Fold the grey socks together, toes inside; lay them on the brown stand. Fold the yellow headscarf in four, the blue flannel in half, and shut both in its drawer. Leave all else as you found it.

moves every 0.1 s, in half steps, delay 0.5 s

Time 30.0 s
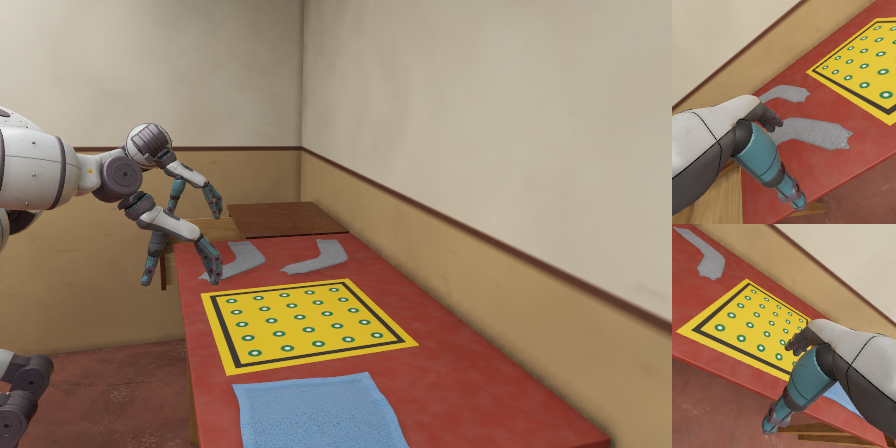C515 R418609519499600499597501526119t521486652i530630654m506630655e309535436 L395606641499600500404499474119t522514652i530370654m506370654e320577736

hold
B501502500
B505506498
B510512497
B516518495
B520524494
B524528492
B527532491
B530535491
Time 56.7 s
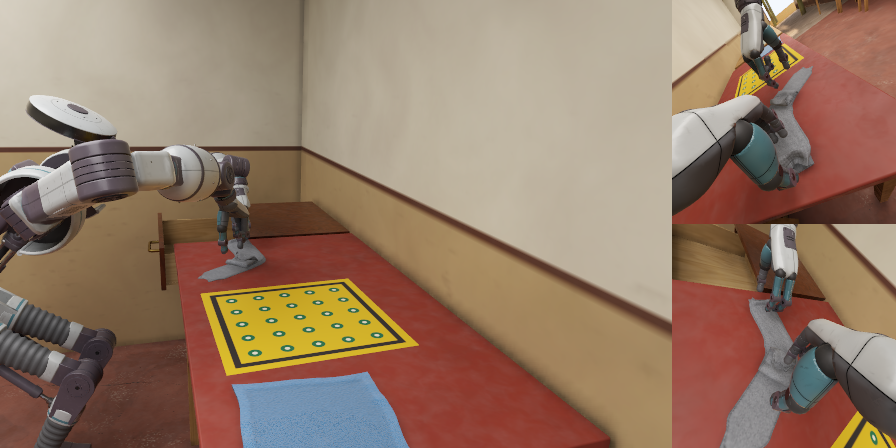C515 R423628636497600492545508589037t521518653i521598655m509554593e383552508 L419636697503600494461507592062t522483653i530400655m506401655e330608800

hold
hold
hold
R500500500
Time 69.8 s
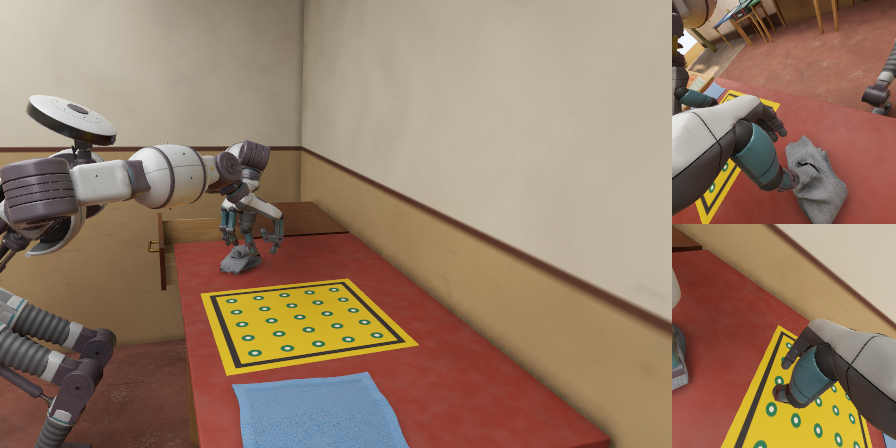C515 R454616593500600500595500532017t521531653i523584655m508554593e364558489 L429620638504599512525488596068t521486653i530398655m506398655e388597750

L492518539472500509500e456554548
L494524535476500508500
L496524531479500506500
L498518517488500504500
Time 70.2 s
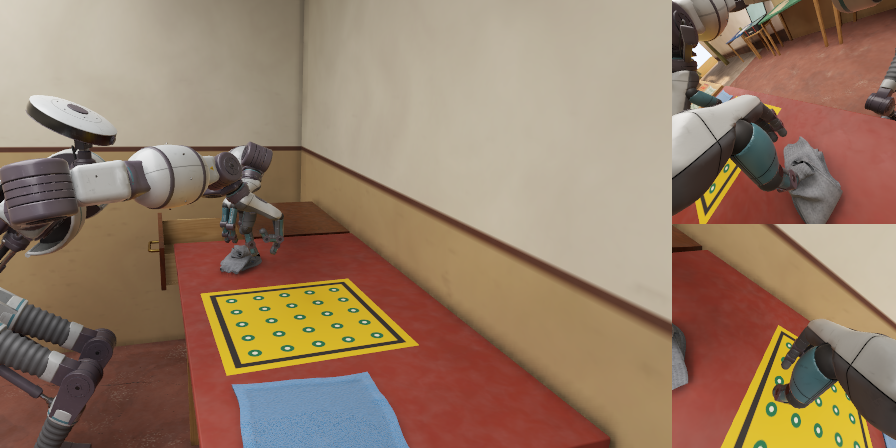C515 R454616593500600500595500532017t521531653i523584655m508554593e364558489 L427620643500600499525501597068t521486653i530398655m506398655e384602756

L499506506
hold
hold
L503506500504500499500t500498500i500502500m500502500
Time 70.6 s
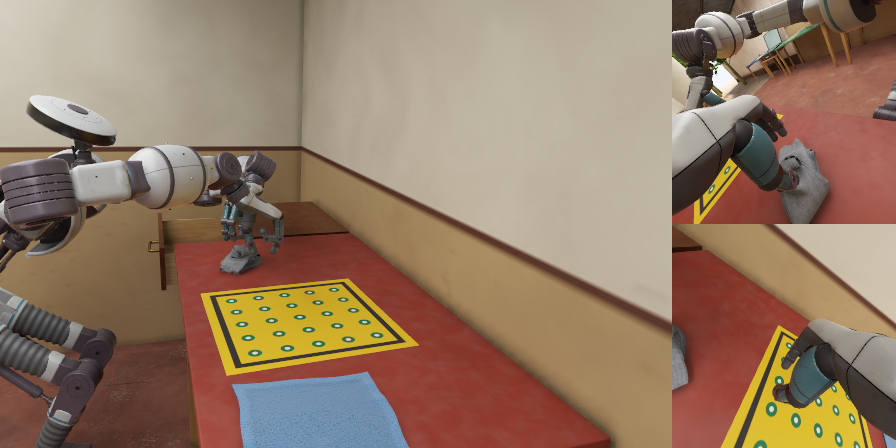C515 R454616593500600500595500532017t521531653i523584655m508554593e364558489 L425624650495598480525521595068t521486653i530398655m506398655e375614766

L504512502506500498500t500494500i500505500m500505500
L506514501506500498500t500491500i500508500m500508500
L506512501506500498500t500489500i500510500m500510500
L506512501506500498500t500495500i500506500m500506500
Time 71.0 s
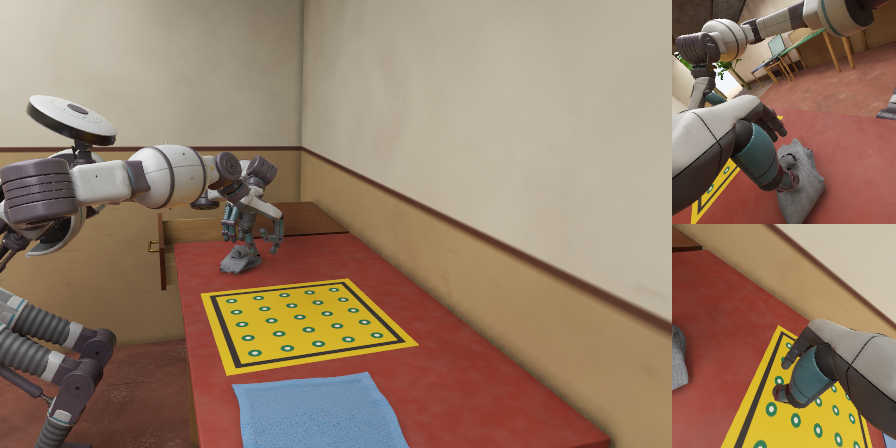C515 R454615593500600500595500532017t521531653i523584655m508554593e364558489 L425625651494597476524524594068t521486653i530398655m506398655e372618768

L504512502506500498500t500498500m500501500
L504514502506500498500t500501500i500502500m500501500
L504514502506500498500t500498500i500504500m500505500
L503516500504500499500t500496500m500505500
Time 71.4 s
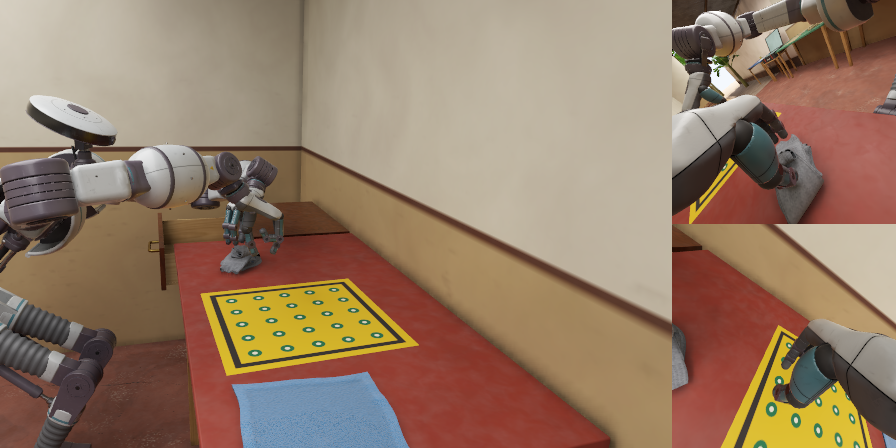C515 R454616593500600500595500532017t521531653i523584655m508554593e364558489 L426627651495598480525521595055t521480653i530404655m506404655e373617767

L503514500504500499500m500501500
L501514502t500492499i500505499m500501499
L500512500t501489498i500508498m500503499
L499510498m500504499
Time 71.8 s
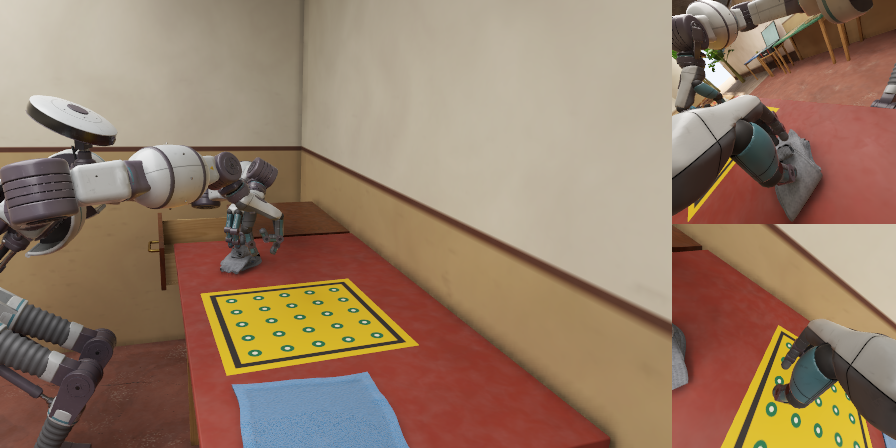C515 R454616593500600500595500532017t521531653i523584655m508554593e364558489 L427630652496599484525516595046t521476653i530410655m506408655e373617767

L499506496t500493499i500505500m500504500e500496500
L499502496i500503500
L499500496t500496500i500503500m500503500
L499500496t500496499i500504499m500503499
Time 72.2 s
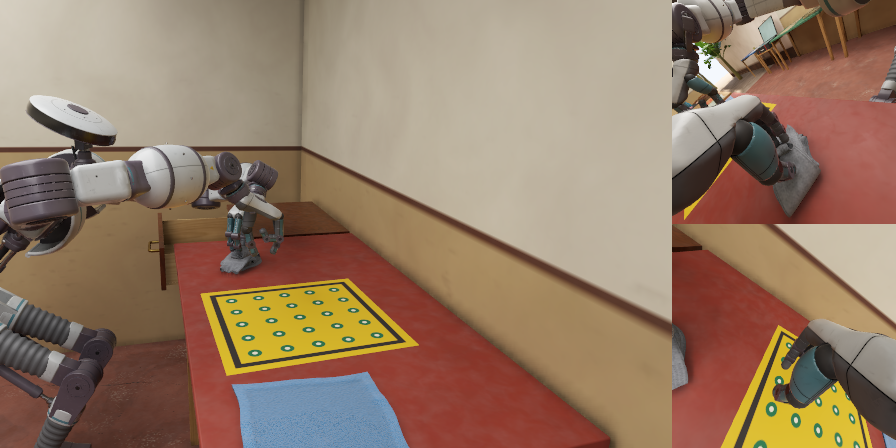C515 R454616593500600500595500532017t521531653i523584655m508554593e364558489 L427633652497599487525514596035t522469653i530415654m506412654e374617766

L499500496t500496499m500503499
L499500496i500503500m500503500
L499500496t500498500
L498500494t500498500i500502500m500502500
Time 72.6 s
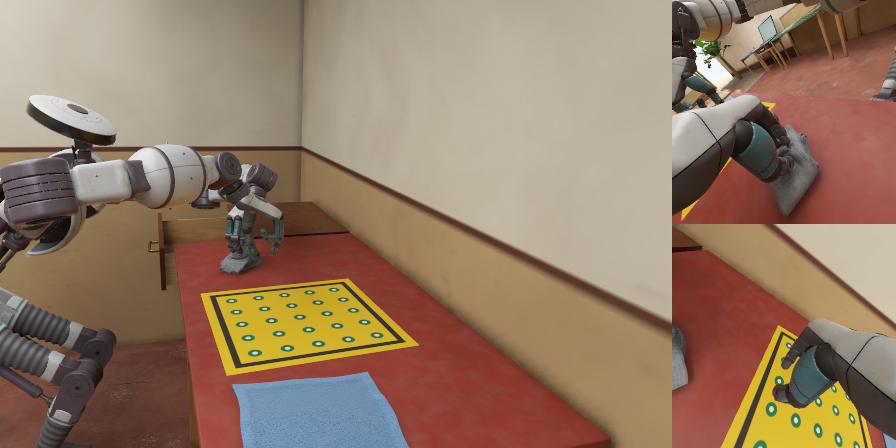C515 R454615593500600500595500532017t521531653i523584655m508554593e364558489 L427634651497599487525514596021t522461652i530422653m506417654e374617766

Lt500497500i500502500m500502500
L499500496i500502500m500502500
L499500496t500497500i500502500m500502500
L498500494i500503500m500502500
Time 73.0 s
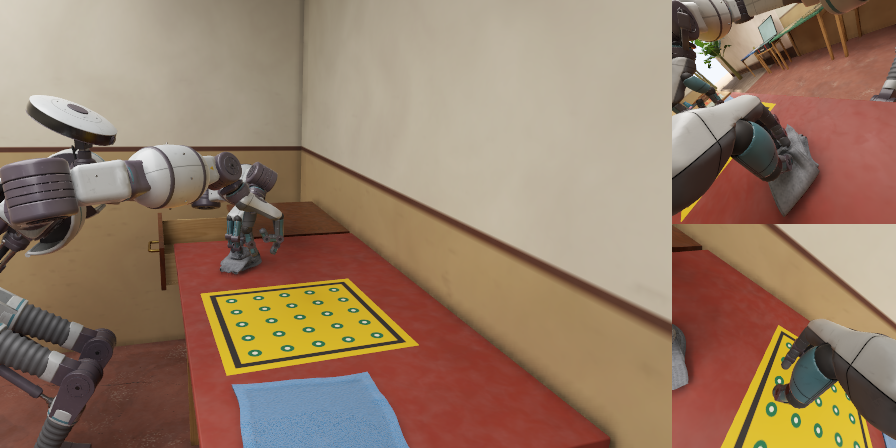C515 R454616593500600500595500532017t521531653i523584655m508554593e364558489 L427634651497599487525514596014t522457651i530425653m506420653e374617766

L498500494t500497500m500502500
L499500496i500503500m500503500
L499500496t500497499i500503499
Lt500497499i500503499m500503500
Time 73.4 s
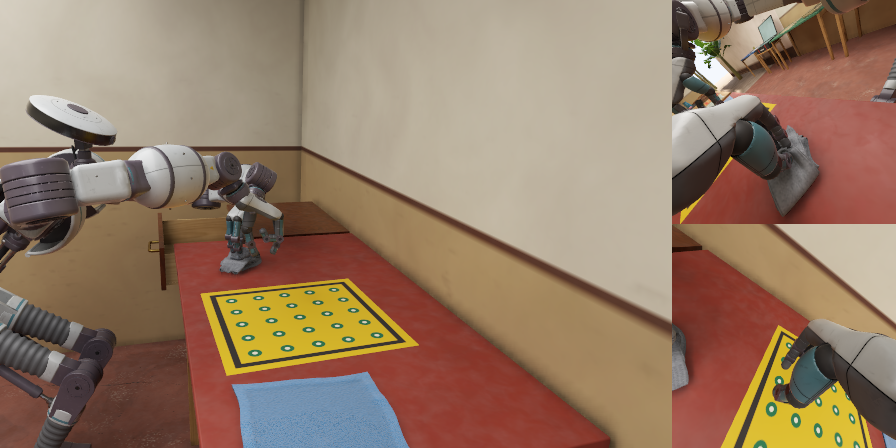C515 R454616593500600500595500532017t521531653i523584655m508554593e364558489 L427634650497599487525514596009t522455651i530428653m506423653e374617765

Lt500497499
hold
Lm500501500
Li500503500
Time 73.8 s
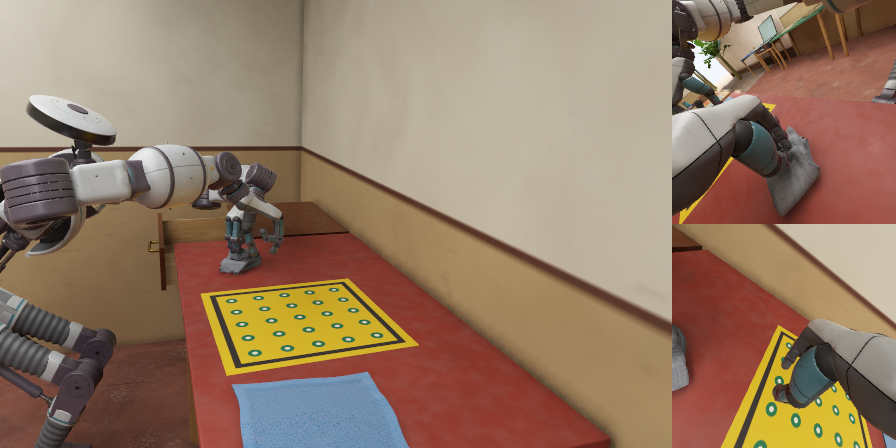C515 R454616593500600500595500532017t521531653i523584655m508554593e364558489 L427634649497599487525514596004t522452651i530430653m506426653e375617765

hold
Lt500496499i500503499
Li500503499m500501500
L499498498
L498488494
L499476488t500496499m500501500
L500474480497500502500i500504499
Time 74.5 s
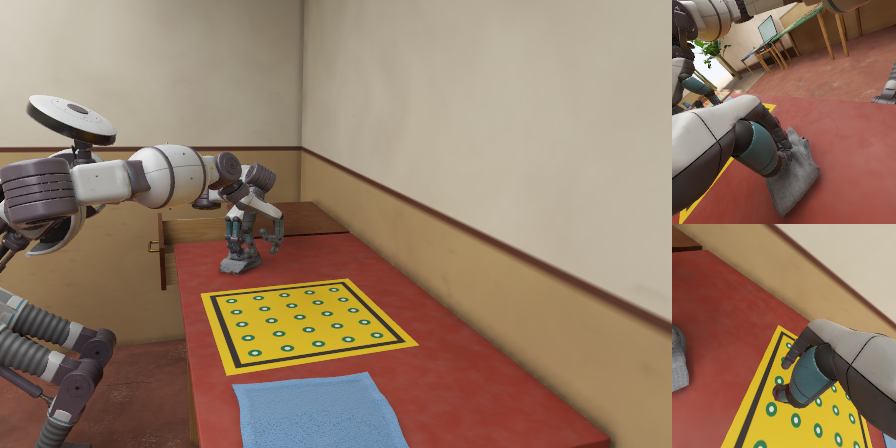C515 R454616593500600500595500532017t521531653i523584655m508554593e364558489 L426634648497599487525514596001t522452651i530432653m506428653e375617765

L498482471494500502500
L499494466491500502500t500495499m500501500
L501504464491500502500e509510486
L500512470492500503500
L500516473494500502500i499505498m500502499
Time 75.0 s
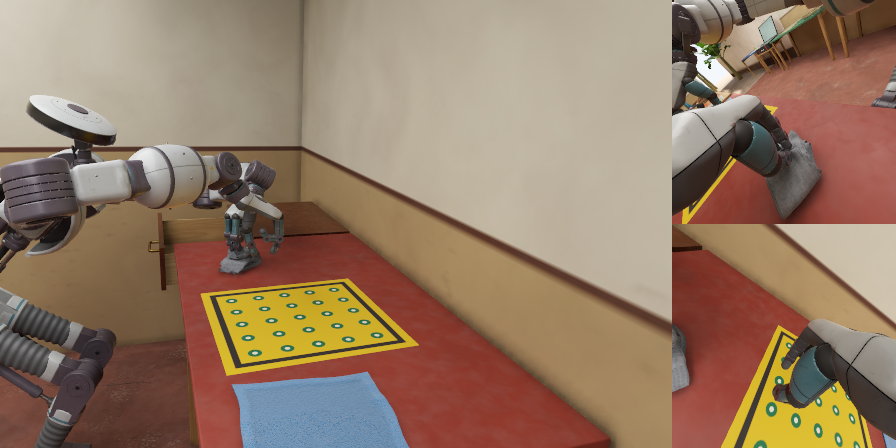C515 R454616593500600500595500532017t521531653i523584655m508554593e364558489 L426631647497599486525514596001t522451651i530431654m506429654e376616764

L498522477493500500500t500495498
L498522481493500500500
L499516488
hold
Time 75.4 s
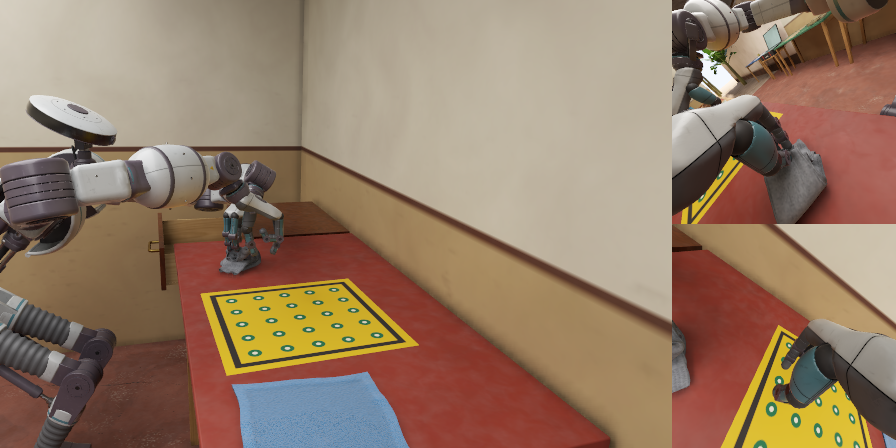C515 R454616593500600500595500532017t521531653i523584655m508554593e364558489 L426630640495598481525519595000t522451652i530431654m506430654e378617760

hold
hold
hold
hold
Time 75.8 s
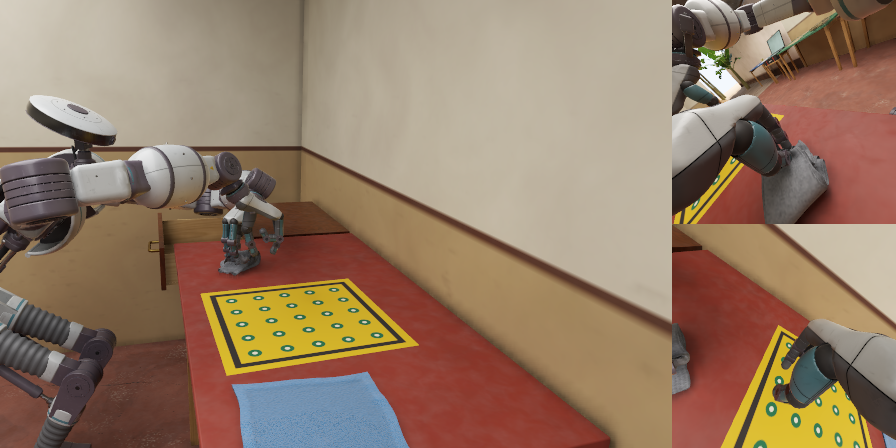C515 R454616593500600500595500532017t521531653i523584655m508554593e364558489 L426634635494597477525524594000t522451651i529431654m506431653e378622758

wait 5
L500502500
Lt500494498i500506498
L500502497t500499500i500501500m500497501
L498502494t500509501i501492500m500490501
L498500491t499516502i501485501m500486502
L498500491t499517502i500486501m500488501
L500498493t499513501
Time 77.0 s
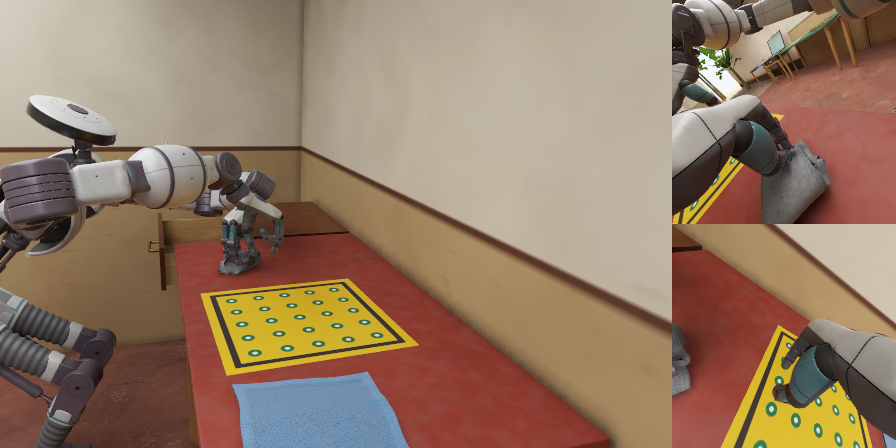C515 R454616593500600500595500532017t521531653i523584655m508554593e364558489 L426635635494597477525524594000t522451651i529431654m506431653e378622758

L498500494t500509500
L498500494
L497500492
L497498492
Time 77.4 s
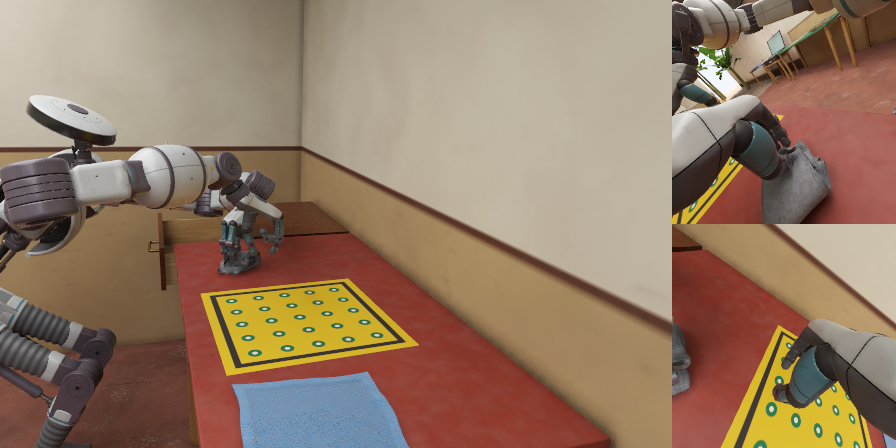C515 R454616593500600500595500532017t521531653i523584655m508554593e364558489 L425635633494597477525524594021t521462653i530421654m506420655e379623758

L498496491t501503500i500497500m500497500
L498490491504500499500t501506500i500494500m500494500
L497482492509500498500t501510500i500491500m500491500
L497474492510500497500t500512500i500489500m500490500e515458494
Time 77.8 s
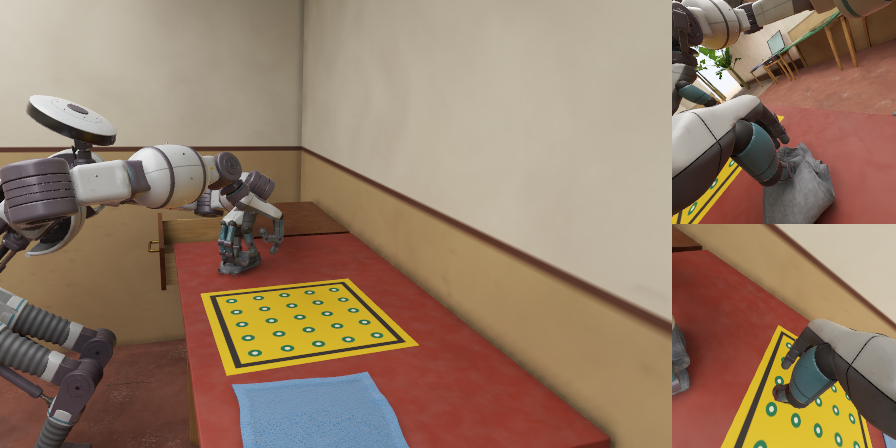C515 R454616593500600500595500532017t521531653i523584655m508554593e364558489 L425635632494597477525524594036t521472653i529416655m506416655e379623757

L499474496512500496500i500489500m500489500e516460491
L502476499514500495500i500491500m500491500e514460492
L502480503515500496500
L503482508515500496500
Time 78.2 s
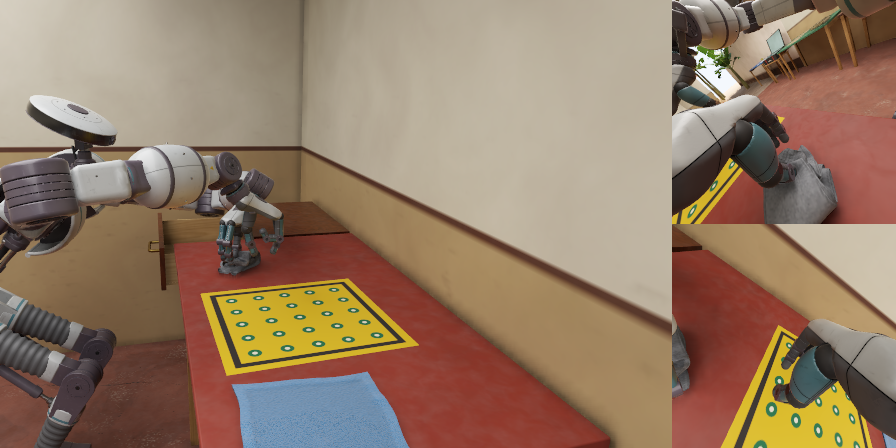C515 R454616593500600500595500532017t521531653i523584655m508554593e364558489 L425633630495598479525522594044t522476653i530412655m506411655e380622756

L506484511515500496500
L507488512515500496500t500499501
L508490514515500496500
L508492514516500495500t500499500
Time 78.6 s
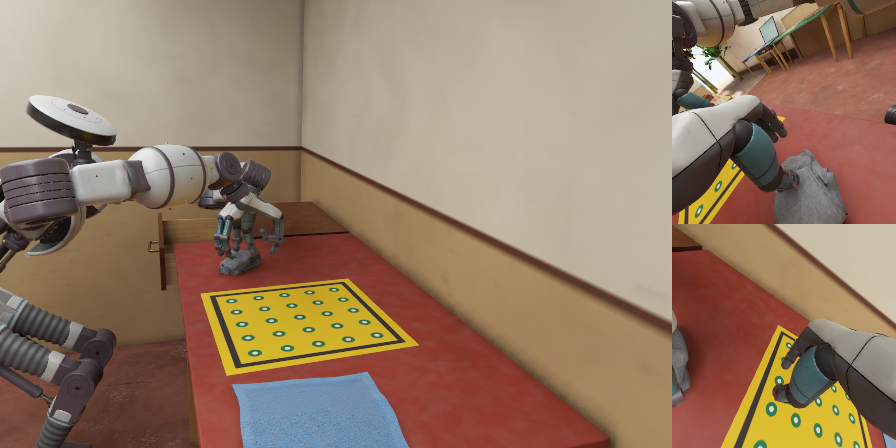C515 R454616593500600500595500532017t521531653i523584655m508554593e364558489 L425628630497599488525513596067t522487653i530399655m506399655e384614754

L506492515516500495500
L506492515515500496500
L507490512513500498500
L504494509509500498500
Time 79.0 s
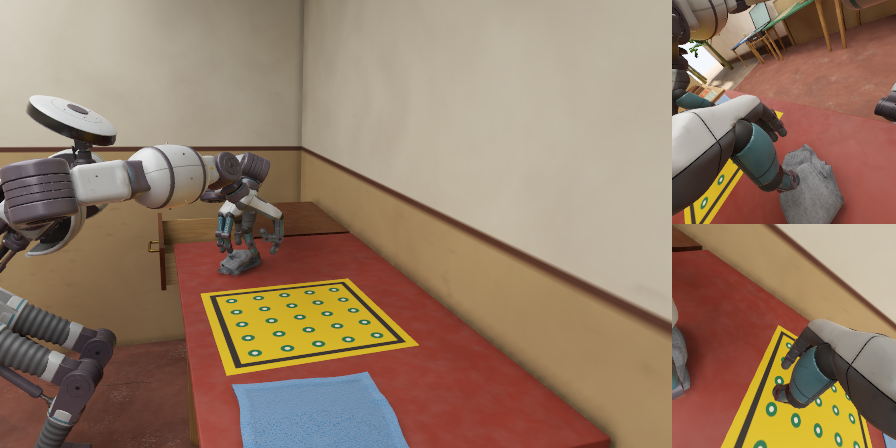C515 R454616593500600500595500532017t521531653i523584655m508554593e364558489 L426625633500600498526502597069t521487653i530398655m506398655e386607752

hold
hold
hold
L499520496
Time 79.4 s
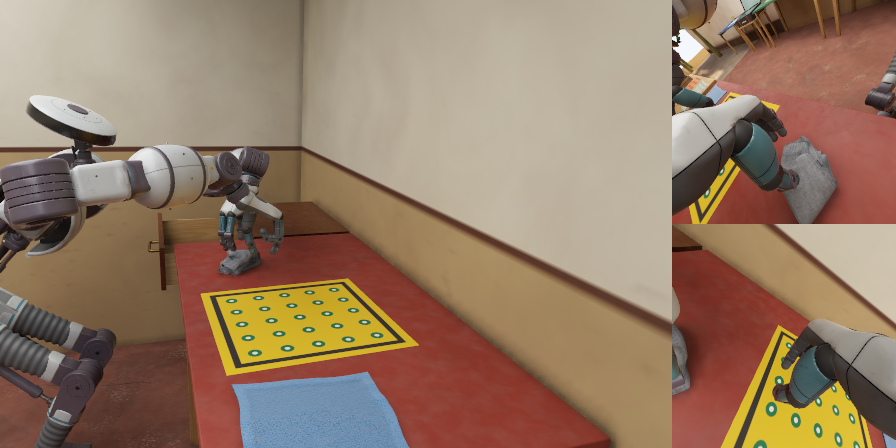C515 R454616593500600500595500532017t521531653i523584655m508554593e364558489 L428624637503600509525491596068t522486653i530398655m506397655e387601751

L499540496e498516501
L499552496e496520505
L502548499
L500550500
L500546500
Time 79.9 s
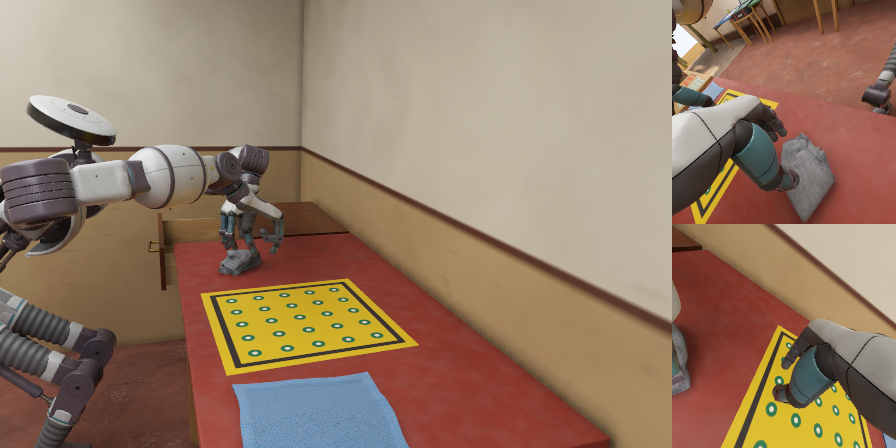C515 R454616593500600500595500532017t521531653i523584655m508554593e364558489 L428623638503599511525488596068t522486653i530398655m506397655e388599750

L500538500
L500530500
L500524500
L500520500
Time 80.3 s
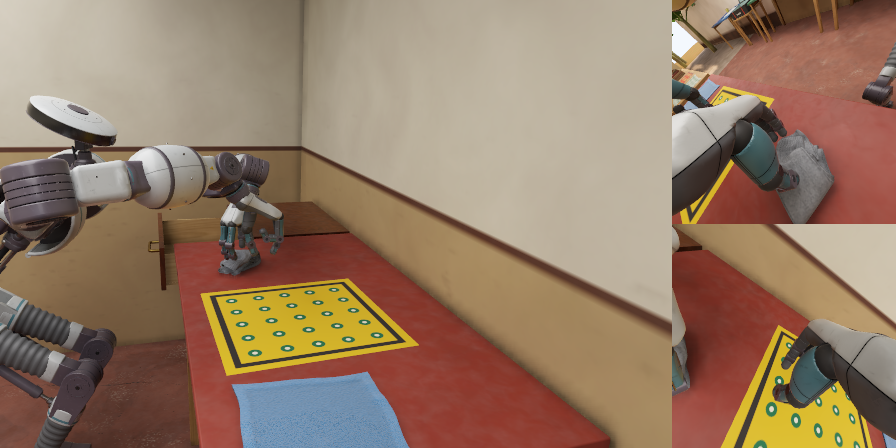C515 R454616593500600500595500532017t521531653i523584655m508554593e364558489 L428632637503599512525488596068t522486653i530398655m506397655e387603751

L500516500
hold
hold
hold
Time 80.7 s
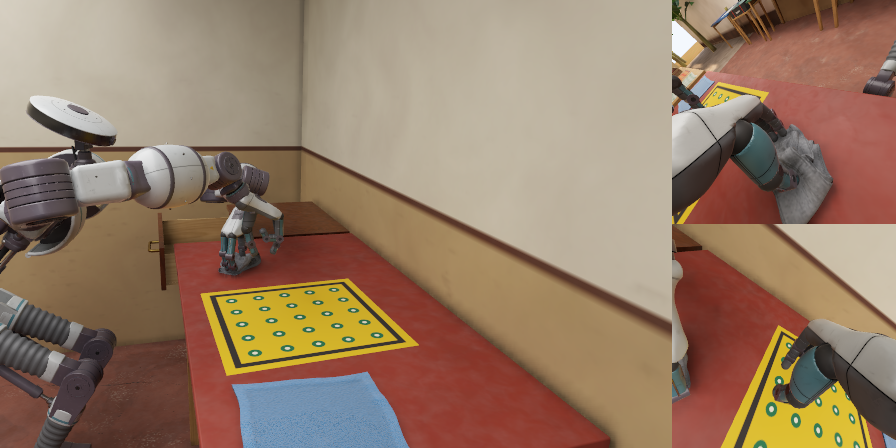C515 R454615593500600500595500532017t521531653i523584655m508554593e364558489 L428640637503599512525488596068t522486653i530398655m506397655e386608751

L501508504t500497500i500502499m500502500
L503506508m500501500
L503506508t500491500i500504500m500503500
L503506508t501487500i500507500m500504500
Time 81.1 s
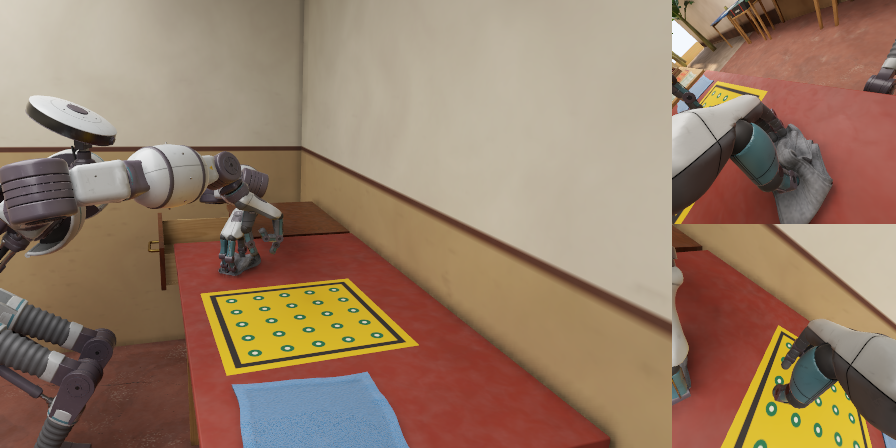C515 R454615593500600500595500532017t521531653i523584655m508554593e364558489 L428641637504599512525488596069t521487653i530398655m506398654e386608751

L503506508t501486499i500508500m500505500
L502506506t501487499i500507500m500505500
L501506504t501488498i500506499m500506499
L501508504t501489498i500506499m500506499
L504508505t501490499i500505499m500505499
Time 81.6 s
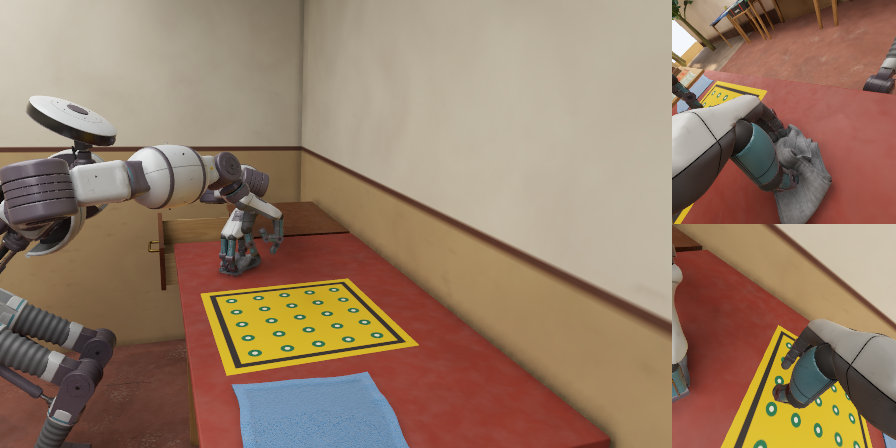C515 R454615593500600500595500532017t521531653i523584655m508554593e364558489 L428641637504599512525488596064t521484653i530400654m506400654e386608752

L504506505t501491499i500504500m500504500
L501506504i500504500m500504500e496498505
L501508504t500492499i500504500m500504500
L501508504t500492499i500504499m500504500
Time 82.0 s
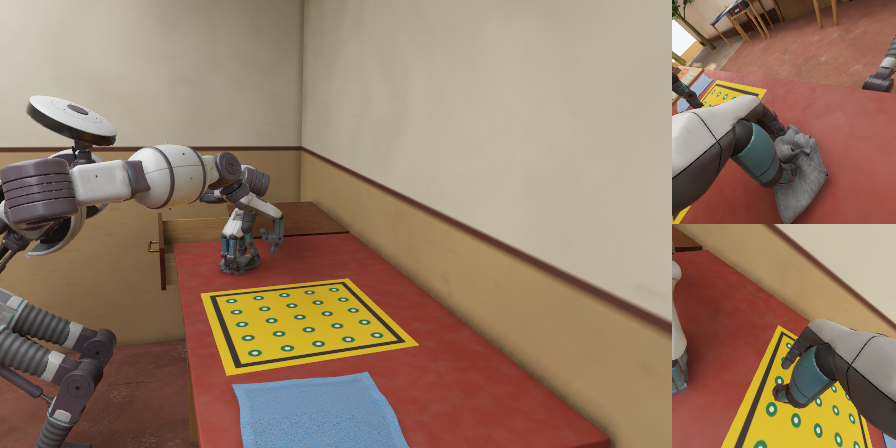C515 R454615593500600500595500532017t521531653i523584655m508554593e364558489 L428641639504599512525487596046t522474652i530409654m506406654e385608752

L502508506t500492499i500504499m500504500
hold
L502508506t501493499i500503500m500503500
L502508506t501493499i500504500m500503500
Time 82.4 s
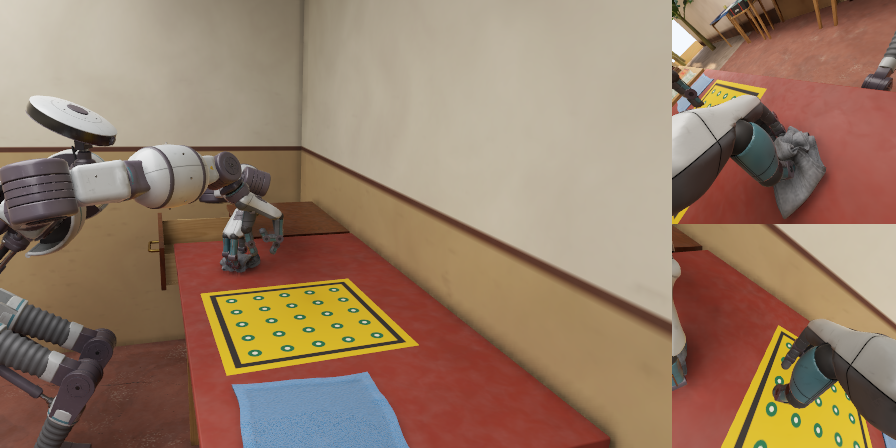C515 R454615593500600500595500532017t521531653i523584655m508554593e364558489 L429641640503599512525487596035t522468652i529415654m506412653e385608753

L502508506
L502508506t500493499i500504499m500503499
L502508506i500504499m500504499
L503508508
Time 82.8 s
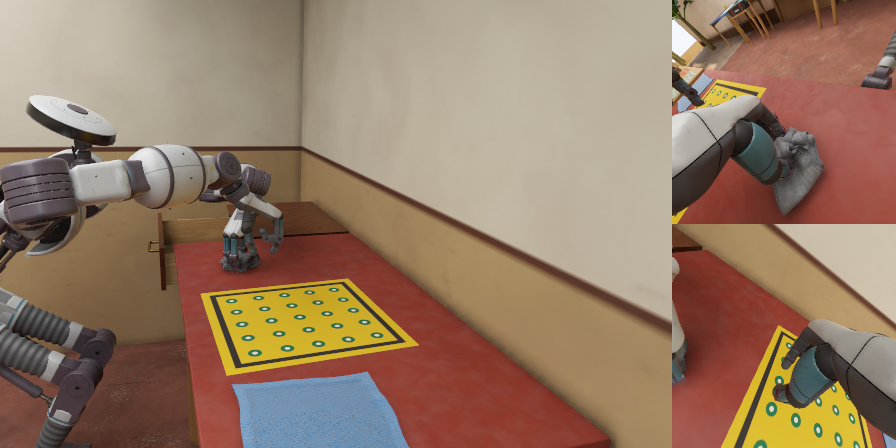C515 R454615593500600500595500532017t521531653i523584655m508554593e364558489 L429641641504599512525487596027t522464651i529418653m506415653e385607754

L503508508t500494499i500504500
L503510508
L503510508i500505499m500503500
Lt500495499
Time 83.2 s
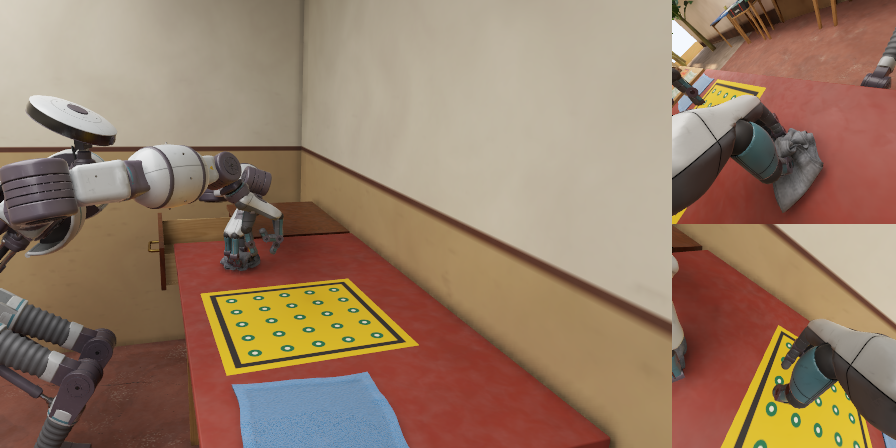C515 R454615593500600500595500532017t521531653i523584655m508554593e364558489 L429641642504599512525488596022t522461651i529420653m506417654e384608754

L501506504m500504500
L502492509i500505499
L504474515t500495499
L506456521498500501500i500505499m500503499
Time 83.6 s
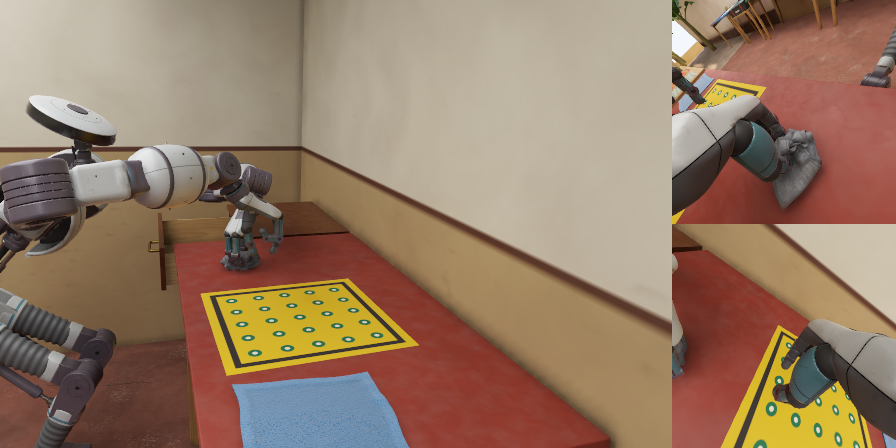C515 R454615593500600500595500532017t521531653i523584655m508554593e364558489 L430641643503599512525488596018t522458651i529421654m506419653e384608755

L506442525496500501500t500494499i500505499m500503499e492472516
L507430530494500502500
L509420536491500502500i500505499
L510418537490500503500t501493499i500506499m500503500
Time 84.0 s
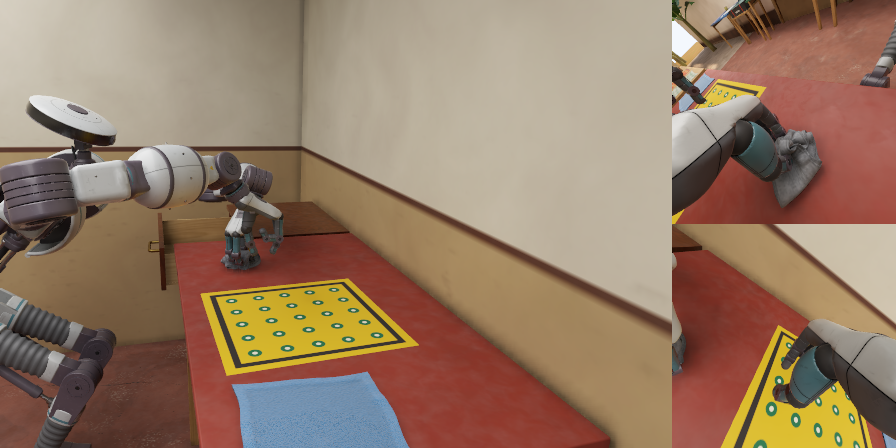C515 R454616593500600500595500532017t521531653i523584655m508554593e364558489 L430640644503599512525488596016t522458651i529422653m506420654e383608756

L510420540491500504500e491472514
L509424536492500503500t501492498m501504499e491468514
L508432531494500502500i500507498m501505498
L503460518496500501500t500491498m500505499
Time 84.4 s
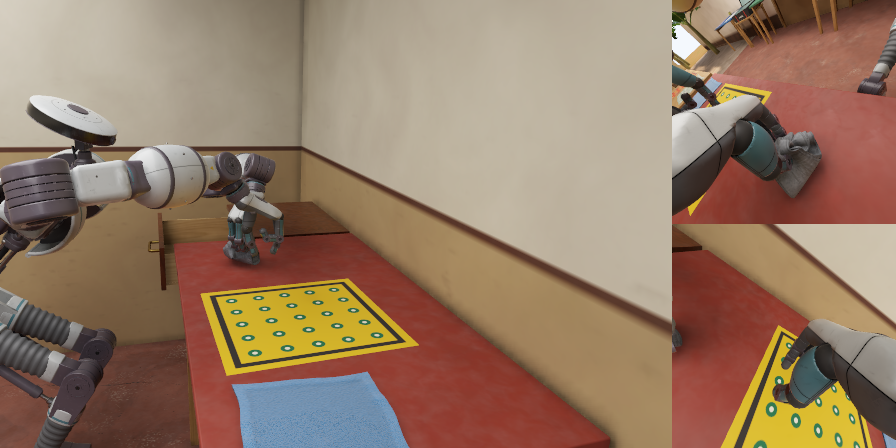C515 R454615593500600500595500532017t521531653i523584655m508554593e364558489 L431629649503600509525491596015t522457651i529423653m506422654e382603758

Lm500504499
Li500507498
Lt500491497i500508498m500504498
L500500500
